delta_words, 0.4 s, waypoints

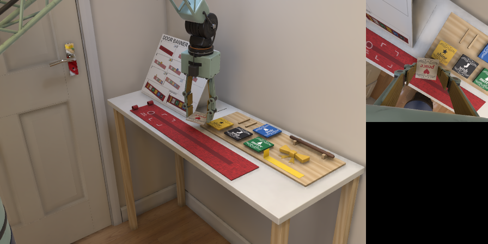R 35 619 1325, -4 100 3, 85 6 -52, 75. Base. Camera 699, -2 44 90, 100 4 0

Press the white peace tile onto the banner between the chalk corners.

R left 47 away 15 tipnear 1 cw 33 close 9 B500500500
